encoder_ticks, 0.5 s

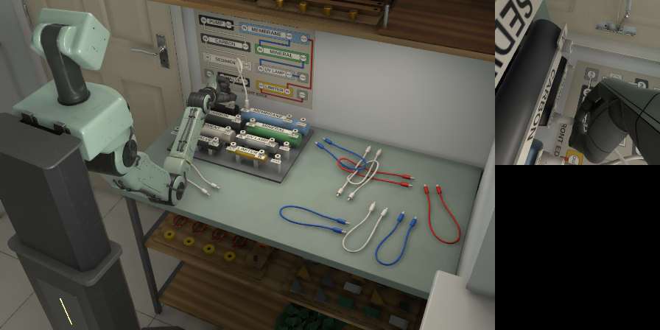R joints -12 29 85 -4 -41 -65, 866 123 118, 79 -44 -43, 53 84 11, 0, tips 22 47 128, 26 63 131, 8 54 77, -13 51 69. Torso joints 557. Base. Camera -627 -809 1249, 65 39 -65, 48 -88 -4
1912,2380,3017,2000,1587,1311,0,22,47,128,26,63,131,8,54,77,-13,51,69,557,0,0,2048

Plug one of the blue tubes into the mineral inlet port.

1911,2379,3017,1998,1586,1312,15,22,33,129,22,80,131,8,52,90,-13,48,80,557,0,0,2048
